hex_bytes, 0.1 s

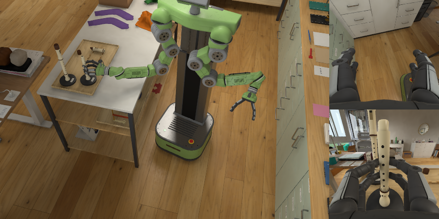R -544 1463 1576, -97 -3 23, 23 -1 97, 14, tips 18 -15 144, 18 16 144, -18 15 144, -18 -15 145. L 517 1527 1208, -37 64 -67, -86 3 50, 126, tips 18 74 147, 18 -74 147, -18 -74 147, -18 74 147. Base. Camera 1607, 1 78 63, 100 -1 0

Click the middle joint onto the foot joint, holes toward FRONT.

7D08027FF800800800FF4800800800800800800800800800800800800800800800800800800000800800800800800800800800800800800800800800800
